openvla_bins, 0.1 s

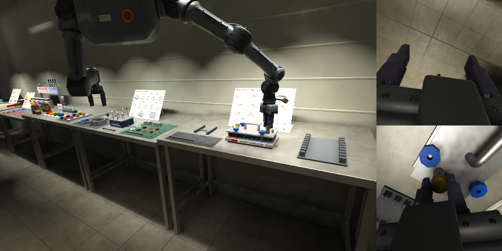R 439 -1 1152, 7 95 30, -22 -28 93, 27. L -613 -144 1425, 7 95 30, 94 3 -34, 94. Base. Camera 505, -8 -95 -30

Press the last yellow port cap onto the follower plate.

128 131 129 128 128 128 0 128 128 128 128 128 128 255 128 128 128
